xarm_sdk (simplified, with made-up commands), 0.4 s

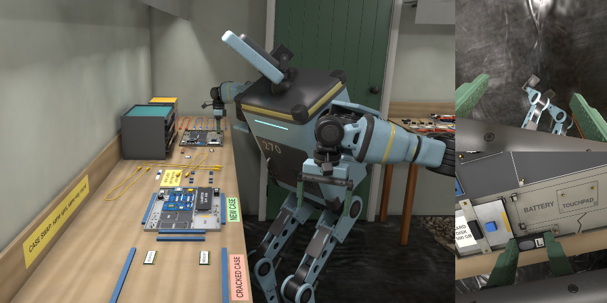R -168 -799 63, -1 0 -100, -59 -81 1, 35. L 333 389 153, 0 0 -100, 47 -88 0, 110. Base. Camera 1128 1029 591, -57 -77 -28, -80 59 1
right.set_servo_cartesian([-167.9, -798.7, 63.1, 179.7, 0.5, -36.3])
right.set_gripper_position(271)
left.set_servo_cartesian([333.4, 389.1, 152.7, -179.8, -0.1, 27.9])
left.set_gripper_position(850)
base.move(0.0, 0.0, 0.0)

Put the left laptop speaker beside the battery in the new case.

right.set_servo_cartesian([-76.6, -765.6, 72.7, 179.8, -0.2, -36.2])
right.set_gripper_position(245)
left.set_servo_cartesian([333.6, 389.1, 152.6, -179.8, -0.1, 27.9])
